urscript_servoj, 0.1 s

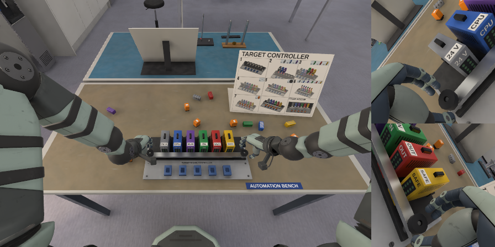R joints 130 32 -8 122 -20 17 -59, 447 -249 891, 1 5 -100, 90 42 3, 36, tips 13 15 105, 20 63 105, 5 64 105, -8 34 55. L joints 126 12 15 128 12 37 -6, 445 151 891, 0 -6 -100, -100 9 0, 37, tips 13 -14 104, 19 -64 105, 5 -64 105, -8 -34 55. Torso joints 767. Base. Head 0 53. Camera 129 0 1492, 61 0 -80, 0 -100 0
servoj([2.2736, 0.5544, -0.1309, 2.1293, -0.3554, 0.2953, -1.0330]) # right
rq_move(140) # right
set_thumb([0.013, 0.015, 0.105]) # right
set_index([0.020, 0.063, 0.105]) # right
set_middle([0.005, 0.064, 0.105]) # right
set_ring([-0.008, 0.034, 0.055]) # right
servoj([2.2023, 0.2019, 0.2640, 2.2378, 0.2010, 0.6494, -0.1100]) # left
rq_move(137) # left
set_thumb([0.013, -0.014, 0.104]) # left
set_index([0.019, -0.064, 0.105]) # left
set_middle([0.005, -0.064, 0.105]) # left
set_ring([-0.008, -0.034, 0.055]) # left
set_torso([0.767])
set_base([0.000, 0.000, 0.0000])
set_head([-0.0021, 0.9180])

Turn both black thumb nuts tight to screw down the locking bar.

servoj([2.2446, 0.5691, -0.1678, 2.0089, -0.4744, 0.0100, -1.3035]) # right
rq_move(139) # right
set_index([0.020, 0.064, 0.105]) # right
servoj([2.1883, 0.0182, 0.3753, 2.2120, 0.5638, 0.5663, 0.5433]) # left
rq_move(138) # left
set_base([0.000, 0.000, -0.0001])
